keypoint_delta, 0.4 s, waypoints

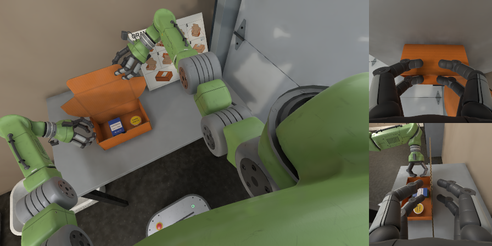R -264 479 524, -75 52 -41, -47 3 88, 27, tips 18 -21 147, 18 21 146, -18 21 146, -18 -21 146. L -413 676 345, 57 76 31, -47 -1 88, 26, tips 18 21 131, 18 -21 130, -18 -21 131, -18 20 131. Base. Camera 1547, 0 86 51, 100 0 0

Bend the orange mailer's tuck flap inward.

R499501501493500514507499488t500509500i500493500m500493500r500509500 L501508501498501502502500494t500500499i500499500m500500504r500505502 B500500500
